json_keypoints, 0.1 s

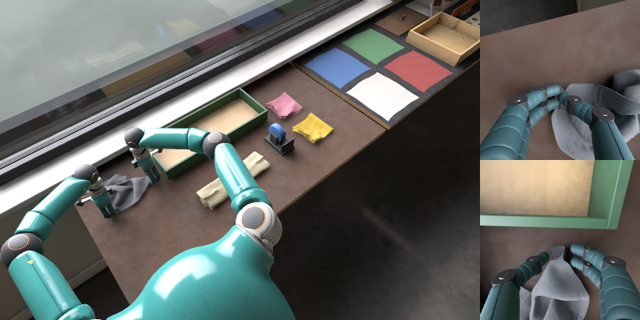R 632 -132 26, 0 1 -100, -100 -8 0, 33, tips 0 -26 146, 12 24 147, -12 24 147. L 594 61 15, -2 -1 -100, 97 -25 -2, 0, tips 0 6 143, 12 -8 145, -12 -7 146. Base. Camera -193 33 1119, 48 -36 -80, -62 -78 -2
{"right": {"points": [631.9, -133.1, 145.8, 658.5, -130.2, 25.9, 605.9, -134.5, 25.7], "thumb": [0.0, -25.6, 145.8], "index": [11.5, 24.3, 146.9], "middle": [-11.5, 24.2, 146.8]}, "left": {"points": [596.6, 61.9, 135.3, 604.1, 58.7, 15.2, 584.7, 63.7, 15.5], "thumb": [0.0, 6.0, 143.1], "index": [11.5, -8.1, 145.3], "middle": [-11.5, -7.5, 145.5]}, "base": [0.0, 0.0, 0.000]}

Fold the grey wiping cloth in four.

{"right": {"points": [632.2, -133.1, 145.4, 653.8, -130.6, 25.5, 611.0, -134.1, 25.4], "thumb": [0.0, -18.6, 143.8], "index": [11.5, 19.2, 145.9], "middle": [-11.5, 19.2, 145.8]}, "left": {"points": [597.0, 62.1, 133.7, 604.4, 58.9, 13.5, 585.1, 63.9, 13.9], "thumb": [0.0, -0.8, 139.9], "index": [11.5, -0.1, 142.3], "middle": [-11.5, -0.7, 143.1]}, "base": [0.0, 0.1, 0.000]}
